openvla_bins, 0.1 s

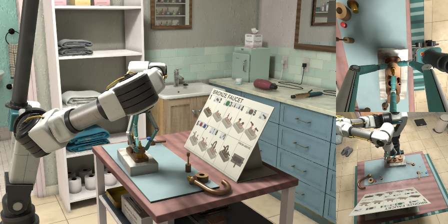R -104 136 1433, 1 97 24, -99 -3 17, 34, tips 0 -20 198, 24 9 199, -18 15 199. Base. Camera 581, -1 -97 -25

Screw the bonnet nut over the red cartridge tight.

128 128 128 128 135 130 71 128 128 128 128 129 128 128 128 128 128 128 128
